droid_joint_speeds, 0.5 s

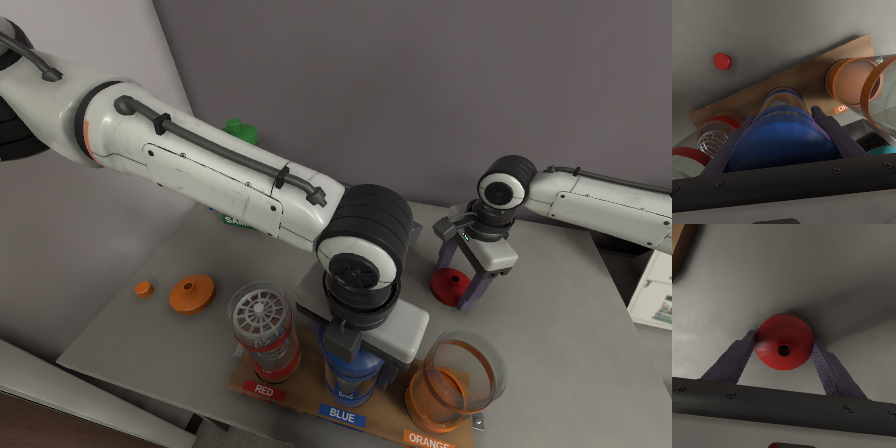R joints 79 43 -91 95 81 -82 -53, 482 -216 16, 0 0 -100, 96 26 0, 81. L joints 104 10 -103 118 97 -74 78, 294 -12 100, 1 -1 -100, -46 -89 0, 81. Torso joints 392. Base. Head 3 45. Camera 149 5 514, 70 4 -71, 5 -100 0

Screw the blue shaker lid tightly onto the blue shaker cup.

[0.00, 0.00, 0.00, 0.00, 0.00, 0.00, 0.00, 0.45, -0.05, 0.02, 0.02, 0.01, -0.04, -0.02, -1.58, 0.45, 0.001, 0.000, 0.000, 0.000, 0.00, 0.00]
